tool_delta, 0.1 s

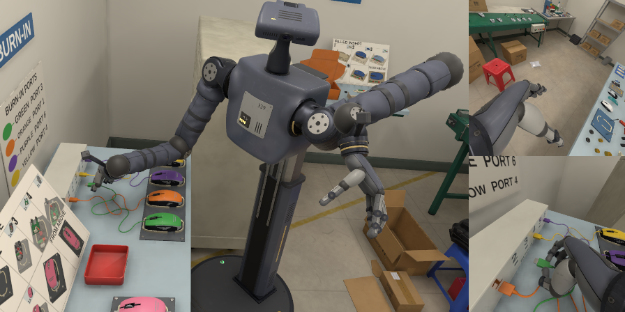R -375 938 1181, -44 90 -4, -9 0 100, 5, tips 18 32 107, 19 59 109, 7 45 62, -10 43 56, -22 42 50. L 317 526 658, -46 66 -59, -88 -24 42, 96, tips 15 12 123, 21 -106 124, 4 -106 125, -13 -107 122, -28 -104 102. Base. Camera 991, 7 53 85, 99 -14 0

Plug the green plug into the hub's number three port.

R497530511500500500495t500506497i501491495m500500500r500499500l501499501 L500500500 B500500500
